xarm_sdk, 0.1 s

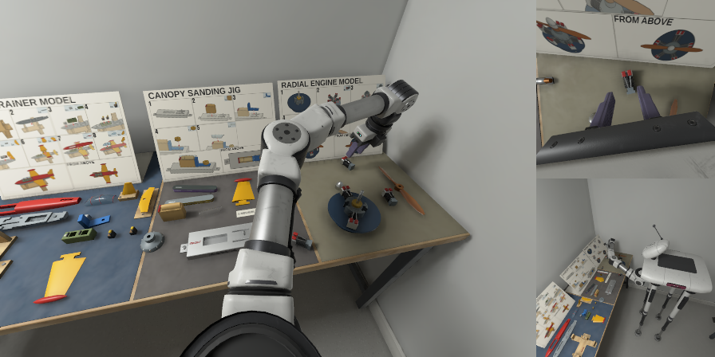R 762 -433 83, 29 8 -95, 28 -96 0, 40. Base. Head -11 43. Camera 251 -17 497, 72 -14 -68, -20 -98 0
arm.set_servo_cartesian([762.0, -432.7, 83.2, 179.9, -17.4, 16.5])
arm.set_gripper_position(307)
base.move(0.0, 0.0, 0.0)
head.move(-11.4, 42.9)

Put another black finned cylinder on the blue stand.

arm.set_servo_cartesian([769.0, -436.4, 75.4, 179.8, -17.8, 16.9])
